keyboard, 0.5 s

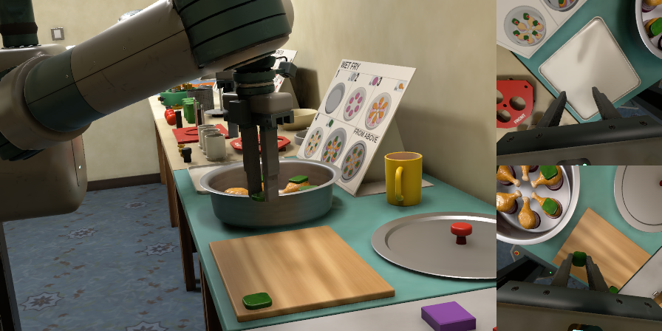R 4 282 958, 1 100 -1, 61 -1 -79, 33. L -47 278 1526, 0 100 0, -33 0 -95, 64. Base. Camera 391, -2 24 97, 100 7 0

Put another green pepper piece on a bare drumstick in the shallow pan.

R> a31 f13 w122 q2 x3 L> w1
